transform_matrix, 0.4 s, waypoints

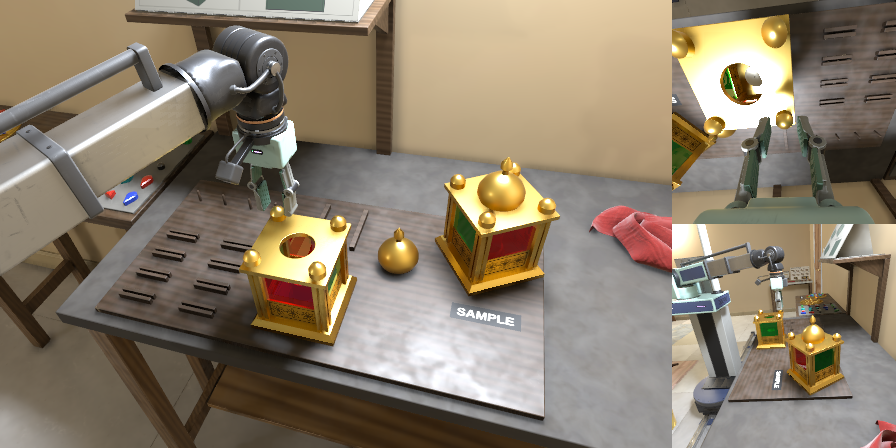R 342 646 189, 0 0 -100, -100 5 0, 34. Camera 628 131 659, -26 70 -67, 95 30 -6
matrix: -0.055 -0.998 -0.002 0.342 -0.998 0.055 0.001 0.646 -0.001 0.002 -1.000 0.189; gripper: 0.034

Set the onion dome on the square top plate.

matrix: -0.036 -0.999 -0.002 0.398 -0.999 0.036 0.002 0.671 -0.002 0.002 -1.000 0.211; gripper: 0.072
